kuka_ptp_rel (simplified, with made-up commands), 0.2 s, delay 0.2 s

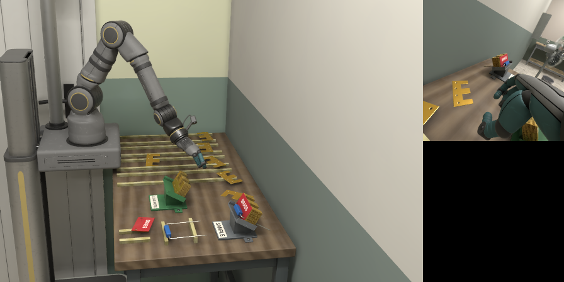R joints 19 22 -12 129 41 -21 17, 443 -257 939, 47 1 -88, 15 -99 7, 18, tips 14 18 91, 14 61 92, 6 36 62. Torso joints 592. Base. Camera 157 -1788 1626, 19 92 -36, 98 -19 3

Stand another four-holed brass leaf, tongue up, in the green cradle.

PTP_REL {A1 -6.16, A2 4.09, A3 -4.01, A4 -4.81, A5 21.55, A6 1.77, A7 -20.20}
